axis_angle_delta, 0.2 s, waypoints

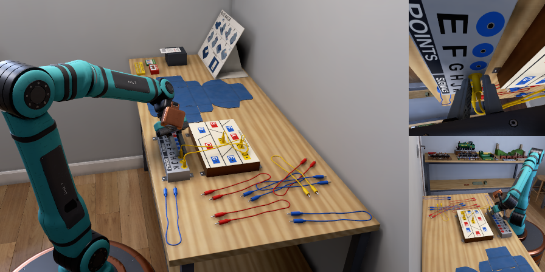R 447 94 859, 7 -64 -76, 99 10 0, 18. Camera 20 -981 1604, 37 78 -51, 90 -43 1

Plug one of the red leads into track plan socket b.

position: -0.1 0.1 0.3; rotation: 0.97 -0.21 0.11 0.4; gripper: 2.6
